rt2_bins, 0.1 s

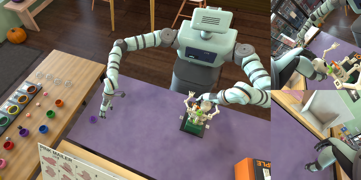R 682 -403 103, 0 1 -100, 98 -20 0, 54, tips 13 6 105, 18 73 105, 4 72 105. L 539 100 290, 0 -1 -100, -1 100 -1, 45, tips 14 -7 105, 18 -65 105, 4 -65 105. Base. Camera 1066 21 1098, -49 -28 -82, -40 91 -7

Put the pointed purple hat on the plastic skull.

0 134 113 124 127 128 123 83 128 128 128 128 128 128 128 128 128 128 128 128 128 128 128 159 128 128 128 128 128 128 128 128 128 128 128 128
